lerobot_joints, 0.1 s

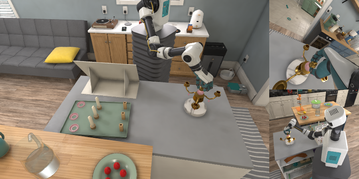R joints 38 25 79 32 -83 -15, 597 -387 188, 0 0 -100, 98 21 0, 20, tips 15 30 124, 24 65 125, 6 65 125, -10 40 64, -21 39 57. Torso joints 462. Base. Camera 753 -1139 798, -50 54 -68, 75 66 -3
{"j1.pos": 38.3, "j2.pos": 24.9, "j3.pos": 79.0, "j4.pos": 32.1, "j5.pos": -82.6, "j6.pos": -15.3, "grip.pos": 21, "thumb_x.pos": 14.8, "thumb_y.pos": 30.3, "thumb_z.pos": 123.9, "index_x.pos": 24.0, "index_y.pos": 64.9, "index_z.pos": 125.5, "middle_x.pos": 6.5, "middle_y.pos": 65.3, "middle_z.pos": 125.3, "ring_x.pos": -10.2, "ring_y.pos": 40.1, "ring_z.pos": 63.6, "little_x.pos": -21.1, "little_y.pos": 38.9, "little_z.pos": 57.4, "t1.pos": 462.0, "forward.pos": 0.0, "left.pos": 0.0, "turn_left.pos": 0.0}

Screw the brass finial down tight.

{"j1.pos": 36.3, "j2.pos": 18.9, "j3.pos": 82.0, "j4.pos": 10.8, "j5.pos": -82.3, "j6.pos": 9.4, "grip.pos": 5, "thumb_x.pos": 16.5, "thumb_y.pos": 40.1, "thumb_z.pos": 121.3, "index_x.pos": 22.8, "index_y.pos": 59.2, "index_z.pos": 124.2, "middle_x.pos": 5.6, "middle_y.pos": 58.7, "middle_z.pos": 123.2, "ring_x.pos": -10.2, "ring_y.pos": 40.1, "ring_z.pos": 60.6, "little_x.pos": -20.1, "little_y.pos": 39.9, "little_z.pos": 54.4, "t1.pos": 462.1, "forward.pos": 0.0, "left.pos": 0.1, "turn_left.pos": 0.0}
